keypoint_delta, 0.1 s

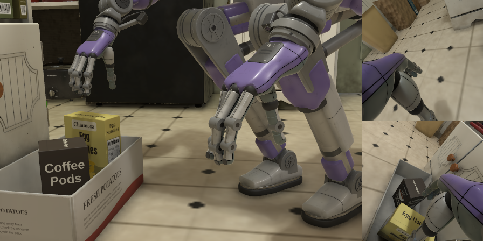R -201 147 1016, 0 100 1, -47 1 -88, 89, tips 15 -5 125, 21 99 126, 4 98 125, -13 99 121. L 88 159 548, 0 100 0, 82 0 57, 96, tips 15 12 123, 21 -106 124, 4 -106 125, -13 -107 122. Camera 413, 0 22 97, 100 2 0

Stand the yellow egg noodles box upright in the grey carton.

R507489499500499500500499500t500500500i500500500m500501500r500500500 L500500500
